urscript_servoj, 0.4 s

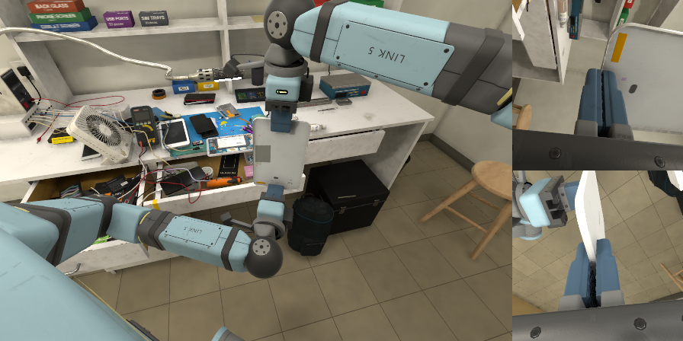R joints 97 -10 -85 75 -84 95 -24, 502 206 308, -1 0 -100, 94 35 -1, 4. L joints 30 38 -73 126 -51 -97 -6, 489 200 127, 94 34 0, 0 0 100, 0. Torso joints 240. Camera 138 43 555, 62 38 -69, 52 -86 0
servoj([1.6868, -0.1819, -1.4900, 1.3133, -1.4686, 1.6610, -0.4260]) # right
rq_move(245) # right
servoj([0.5228, 0.6629, -1.2703, 2.1914, -0.8877, -1.6965, -0.1005]) # left
rq_move(254) # left
set_torso([0.240])

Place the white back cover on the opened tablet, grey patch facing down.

servoj([1.6860, -0.1826, -1.4896, 1.3111, -1.4651, 1.6637, -0.4267]) # right
rq_move(255) # right
servoj([0.5233, 0.6639, -1.2690, 2.1903, -0.8861, -1.6946, -0.0996]) # left
rq_move(211) # left
